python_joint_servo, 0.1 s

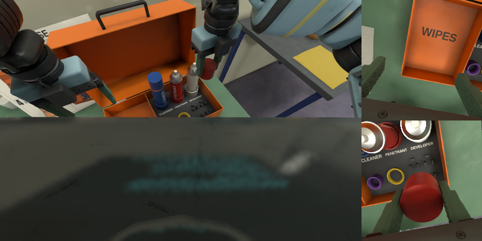R joints 109 26 -78 105 94 -102 52, 435 -84 234, 1 0 -100, 46 -89 0, 49. L joints 132 63 -97 142 -71 91 -74, 290 239 240, 0 0 -100, 46 -89 0, 100. Torso joints 474. Base. Head 0 66. Camera 127 0 520, 41 0 -91, 0 -100 0
right.servo_j([1.897, 0.460, -1.362, 1.835, 1.641, -1.775, 0.900])
right.gripper.move(0.049)
left.servo_j([2.309, 1.093, -1.695, 2.478, -1.244, 1.581, -1.288])
left.gripper.move(0.100)
torso.move(0.474)
base.move(0.000, 0.000, 0.000)
head.move(0.001, 1.153)

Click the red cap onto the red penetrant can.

right.servo_j([1.899, 0.339, -1.371, 1.698, 1.612, -1.763, 0.875])
right.gripper.move(0.045)
left.servo_j([2.309, 1.094, -1.695, 2.478, -1.244, 1.581, -1.289])
head.move(0.004, 1.150)
